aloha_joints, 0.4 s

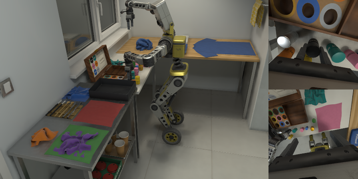R joints 153 -4 -130 56 -19 102 -137, 403 0 434, 0 0 -100, 0 -100 0, 110. L joints 83 80 -91 123 85 -84 44, 343 328 58, 0 0 -100, -1 -100 0, 41. Torso joints 352. Base. Camera -242 2148 959, 25 -84 -48, -96 -26 -5
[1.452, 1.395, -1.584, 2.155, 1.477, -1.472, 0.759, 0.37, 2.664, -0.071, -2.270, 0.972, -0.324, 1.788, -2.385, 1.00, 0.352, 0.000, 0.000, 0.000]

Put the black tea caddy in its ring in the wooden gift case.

[1.511, 1.402, -1.519, 2.165, 1.555, -1.569, 0.758, 0.29, 2.664, -0.071, -2.270, 0.972, -0.325, 1.788, -2.385, 1.00, 0.352, 0.000, 0.000, 0.000]
